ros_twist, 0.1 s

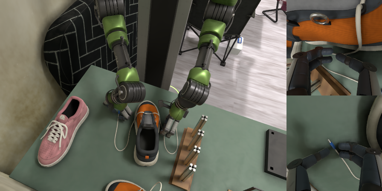R 411 -96 1, 0 0 -100, 29 96 0, 20, tips 0 -19 129, 12 18 131, -12 18 131. L 462 115 22, 61 -28 -74, -79 -8 -61, 6, tips 0 12 129, 12 -11 130, -12 -11 130. Base. Camera 810 71 790, -55 -8 -83, -22 98 4

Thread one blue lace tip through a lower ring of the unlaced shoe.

right_twist: {linear: {x: 0.000, y: 0.000, z: 0.000}, angular: {x: 0.00, y: 0.00, z: 0.00}}
right_gripper: {position: 0.019}
right_thumb: {thumb_x: 0.000, thumb_y: 0.021, thumb_z: 0.000}
right_index: {index_x: 0.000, index_y: -0.025, index_z: 0.000}
right_middle: {middle_x: 0.000, middle_y: -0.026, middle_z: 0.000}
left_twist: {linear: {x: 0.000, y: 0.000, z: 0.000}, angular: {x: 0.00, y: 0.00, z: 0.00}}
left_gripper: {position: 0.006}
left_thumb: {thumb_x: 0.000, thumb_y: 0.000, thumb_z: 0.000}
left_index: {index_x: 0.000, index_y: 0.000, index_z: 0.000}
left_middle: {middle_x: 0.000, middle_y: 0.000, middle_z: 0.000}
cmd_vel: {linear: {x: 0.000, y: 0.000}, angular: {z: 0.00}}
